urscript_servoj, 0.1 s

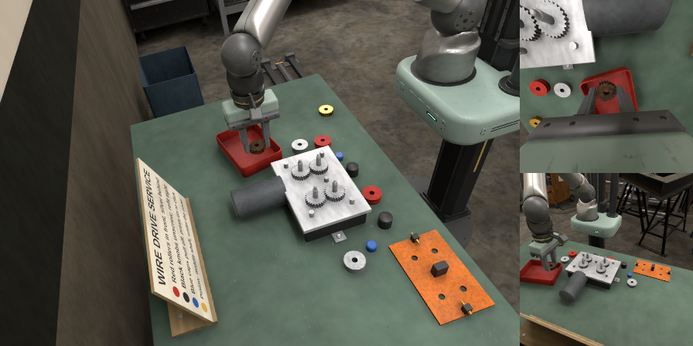R joints 17 46 44 89 -35 60 -54, 603 112 67, 0 0 -100, 100 0 0, 37. Torso joints 505. Camera 727 765 648, -13 -69 -71, -95 30 -12
servoj([0.3026, 0.7947, 0.7664, 1.5460, -0.6061, 1.0528, -0.9481])
rq_move(169)
set_torso([0.505])

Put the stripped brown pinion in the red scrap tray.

servoj([0.3021, 0.8075, 0.7560, 1.5480, -0.6156, 1.0363, -0.9485])
rq_move(255)
